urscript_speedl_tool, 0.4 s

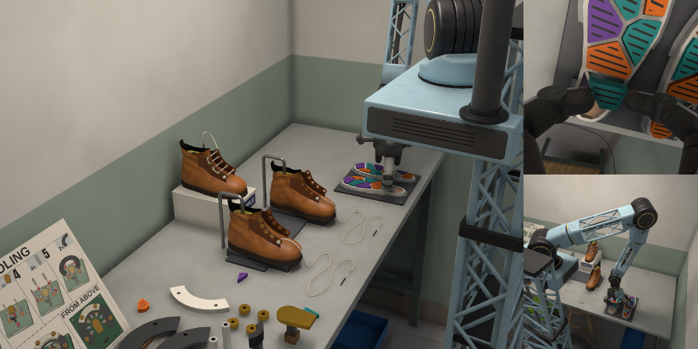R 368 897 1717, 1 100 5, 18 -5 98, 28, tips 0 -28 158, 30 118 163, 0 23 160, -30 112 166. Camera 945, -1 45 89, 100 3 0

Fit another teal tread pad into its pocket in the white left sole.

speedl(in_tool([-0.005, -0.004, 0.005, 0.00, 0.00, 0.08]), a=5)
rq_move(234)
set_thumb([0.000, 0.000, 0.000])
set_index([0.000, 0.000, 0.000])
set_middle([0.000, 0.000, 0.000])
set_ring([0.000, 0.000, 0.000])
